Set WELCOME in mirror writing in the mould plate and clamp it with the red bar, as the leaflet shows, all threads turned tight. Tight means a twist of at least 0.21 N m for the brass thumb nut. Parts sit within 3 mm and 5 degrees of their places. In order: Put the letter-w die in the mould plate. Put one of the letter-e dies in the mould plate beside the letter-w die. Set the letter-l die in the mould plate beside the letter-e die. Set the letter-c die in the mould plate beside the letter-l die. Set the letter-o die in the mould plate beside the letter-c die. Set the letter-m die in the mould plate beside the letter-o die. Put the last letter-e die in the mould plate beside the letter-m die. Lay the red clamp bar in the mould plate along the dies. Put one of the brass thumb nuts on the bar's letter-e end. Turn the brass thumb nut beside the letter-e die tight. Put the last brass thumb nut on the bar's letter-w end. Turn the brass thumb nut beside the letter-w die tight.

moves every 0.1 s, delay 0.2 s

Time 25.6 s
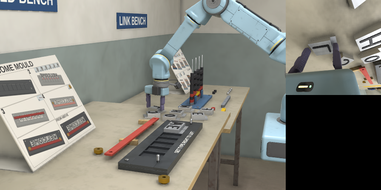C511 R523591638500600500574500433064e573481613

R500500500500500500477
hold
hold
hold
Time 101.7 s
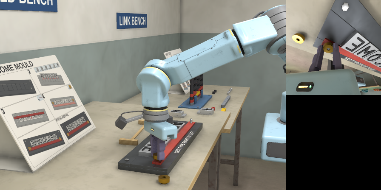C511 R510585487500600500466500594025e586503483

R507501498500545499500
R505501497500531500500e509519489
R503501497500516500500e506515492
R502501498500505500500
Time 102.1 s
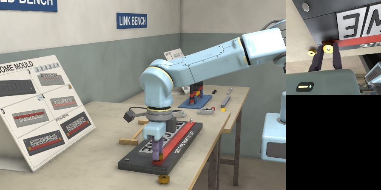C511 R512585487500600500537500593025e590510477

hold
hold
R500500500500500500500
hold
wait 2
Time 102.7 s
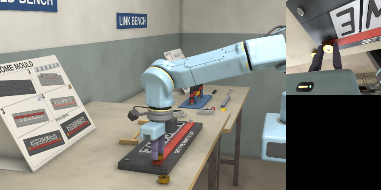C511 R513585487499600500546500589025e592514475

R500500499500499500513
hold
R500500500500500500500
hold
R500500500500499500500
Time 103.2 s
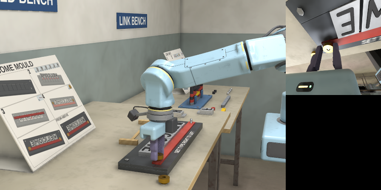C511 R513585487500600500546500589034e592514475

R500499501500490500500
R500498503500478500500
R497499504500463500500
R494500502500451500500
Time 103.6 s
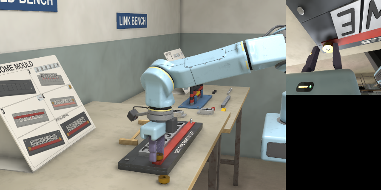C511 R513585487500600500541500591038e591513475

R491500499500446500500
R492499497500445500500
R493499496500445500500
R493499495500445500500e488488514
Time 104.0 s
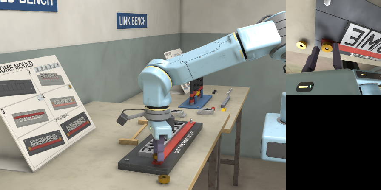C511 R510585488500600500466500594038e586503483

R495500494500446500500
R496500492500445500500
R498499492500444500500
R500499491500444500500
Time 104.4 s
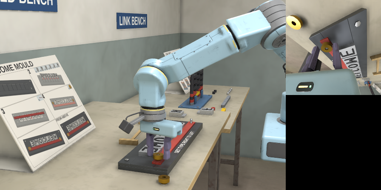C511 R508585486500600500412500547038e582499487

R502500492500446500500
R503500492500445500500
R505500493500444500500
R506500494500444500500e496490511
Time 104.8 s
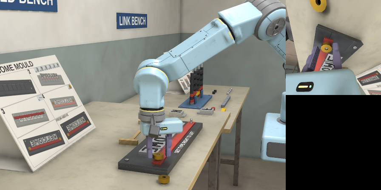C511 R508585482500600500410500456038e577492495

R507500496500444500500
R508500498500444500500
R509500500500444501500
R509500501500445501500
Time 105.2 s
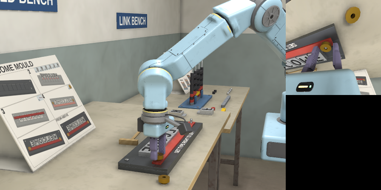C511 R510585479500600500463500407038e576489499

R508499502500444500500
R507500505501444500500
R506500506500445500500
R506500507500446500500
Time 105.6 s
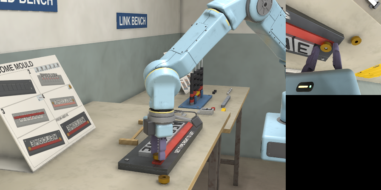C511 R514585480500600500545500411038e573484507

R503500508500446500500
R502500508500445500500
R500500509500445500500e491498519
R498500509500445500500
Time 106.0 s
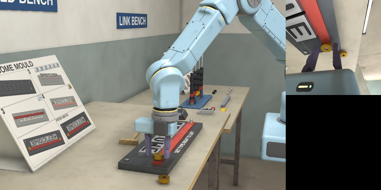C511 R516585482500600500596500473038e568481516

R496500508500444500500
R495500508500445500500
R494500504500454500500
R494501499500466500500
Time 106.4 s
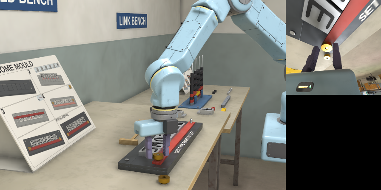C511 R515585487500600500578500562038e563481528

R495502498500480500500
R498501500500493500500
R500500500
hold
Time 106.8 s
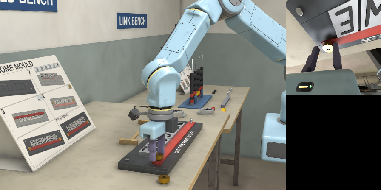C511 R513585487500600500545500589038e560483530

R500500500500501500478
R501500499500510500500
R502500498500521500500
R503500496499536500500
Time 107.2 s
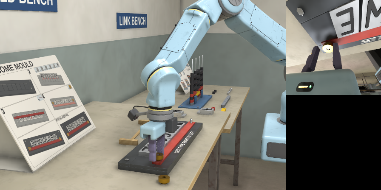C511 R513585487500600500547500588035e560483530

R503500495499549500500
R503500494500555500500
R502500493500557500500e514498476
R500500493500556500500
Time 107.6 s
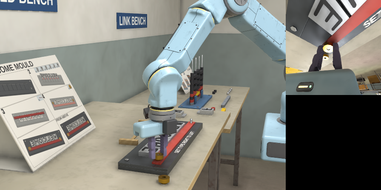C511 R515585485500600500593500537025e564482524

R499500492500556500500
R497500493500557500500
R496500493500556500500
R494500494500556500500
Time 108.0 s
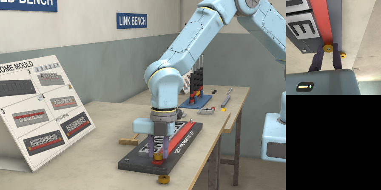C511 R515585483500600500589500455025e569482514

R493500495500556500500
R493500496500555500500
R492500498500557501500e510510479
R492500499500557501500e510511479
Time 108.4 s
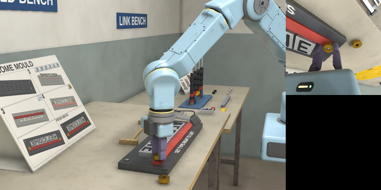C511 R513585481501600500537500407025e572484508

R492500501500556500500e508511482
R493500502500557500500
R493500503500556500500
R495500504500555500500
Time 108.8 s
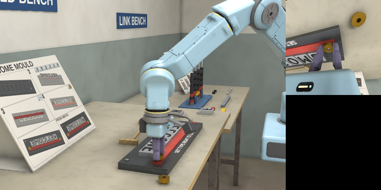C511 R511585481501600500453500412025e576488500

R496500505500557500500
R497500506500557500500
R499500506500555500500
R501501506500555500500e511514483
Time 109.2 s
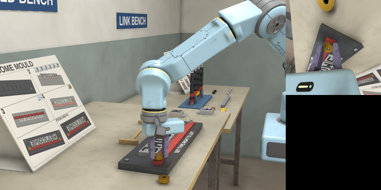C511 R509585483500600500403500477025e579493494

R502501506500555499500e511517482
R504501505500556499500
R505501504500555499500
R505501503500546499500
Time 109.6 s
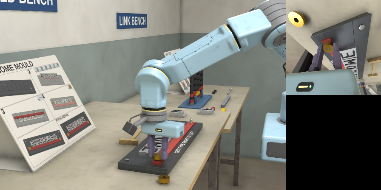C511 R509585486500600500418500557025e583499487

R505501501500535499500
R504501500500526499500
R503501500500519499500
R503501499500516499500
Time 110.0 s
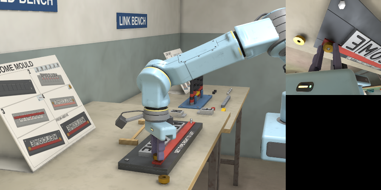C511 R510585487500600500467500594025e587504481

R503501499500515500500
R503501499500515500500
R503501499500515499500
R503501498500515499500
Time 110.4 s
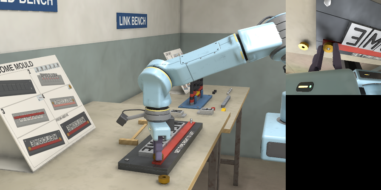C511 R511585487499600500492500600025e588507479

R503501498500515499500
R503501498500516500500
R503501498500515500500
R503501498500510499500
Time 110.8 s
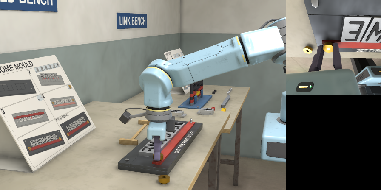C511 R512585487500600500515500599025e589509478

R502501498500505499500
hold
hold
R500500500500500500500
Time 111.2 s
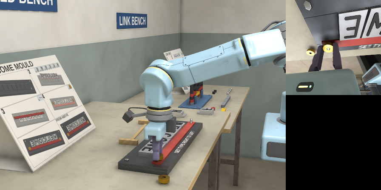C511 R512585487500600500527500596025e590511477

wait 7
R500500500500500500511
hold
hold
hold
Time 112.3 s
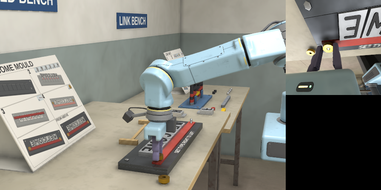C511 R512585487500600500527500596033e590511477

hold
R501500500
R502499500
R501490499500499500500
R500481497500495500500
R499478488499483500500
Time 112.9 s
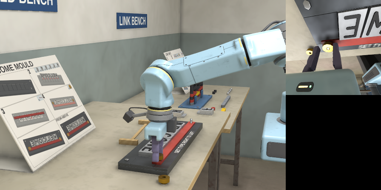C511 R513585487500600500527500596036e591510477

R499481479500470500500
R499488475500461500500
R499495472500456500500
R498500471500455500500
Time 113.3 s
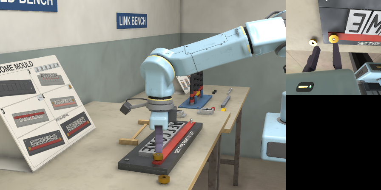C511 R512577482500600500502500600036e591504479

R498504472500459500500
R498507477500466500500
R499510484500475500500
R500510491500487500500
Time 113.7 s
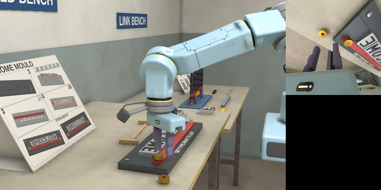C511 R511577469500600500436500577036e588501482

R500508497
R500505500
R500502501500500500500
R500500500
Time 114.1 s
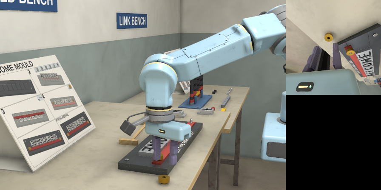C511 R511581465500600500424500565036e587503482

hold
hold
R500508500
R500516501
R500519501
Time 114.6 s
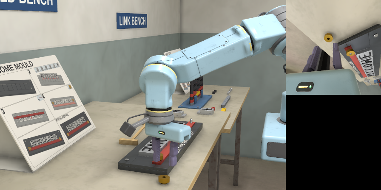C511 R511581465500600500424500564036e587503482

R501516500
R501516500e500511496
R500513500
R500508500
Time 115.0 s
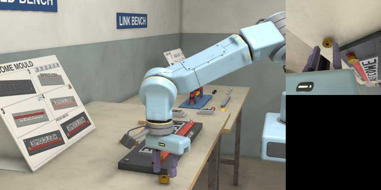C511 R511589466500600500424500565036e586508480

hold
hold
hold
R500500500500500500479
hold
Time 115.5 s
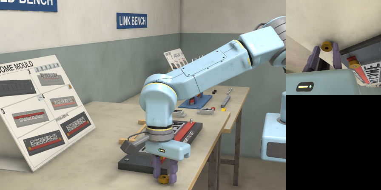C511 R511591466500600500424500565036e586510480

hold
hold
hold
hold
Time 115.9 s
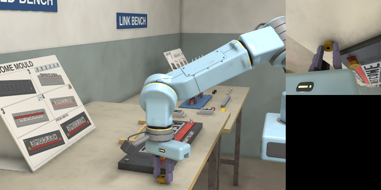C511 R511591466500600500424500565025e586510480

R500494500
R500482501500499500500
R502472508500490500500
R506468519500476500500
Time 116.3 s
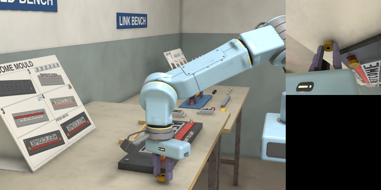C511 R511588466500600500423500564025e586507480

R509473529500464500500
R511481536500456500500
R511489539501452500500
R512494539501451500500
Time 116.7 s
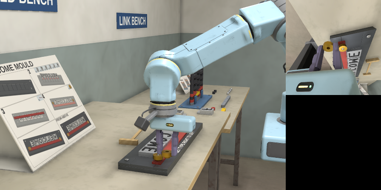C511 R515577477499600499402499519025e588490488

R512497539501451499500
R512498539501452499500e494472531
R512499539500451500500e494474533
R512499539500451500500
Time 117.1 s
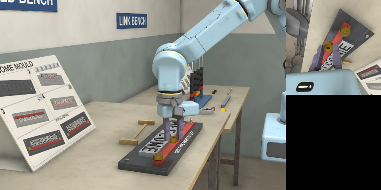C511 R520575494500600500414500449025e586476502

R512499540500450500500
R512499539501450500500
R512499539501451500500
R512499539500451500500
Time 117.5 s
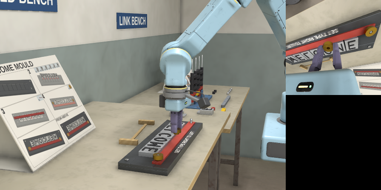C511 R525575509500600499463499407025e584468514

R512498539500452500500
R512498539500451500500
R512499539500450500500
R512499540500451500500
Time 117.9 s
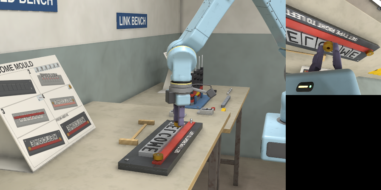C511 R532574527500600500544500410025e582459536

R512499539501452500500
R512499539501451500500
R512499538500452500500
R513499539500452500500
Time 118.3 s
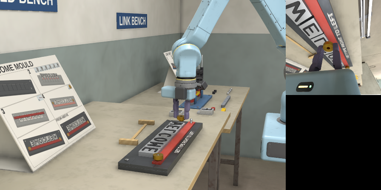C511 R537574544500600500594500465025e582455553

R512499540500451500500
R512500539500451500500e507497535
R512501539500451500500e507498535
R512502538500453500500e507500535
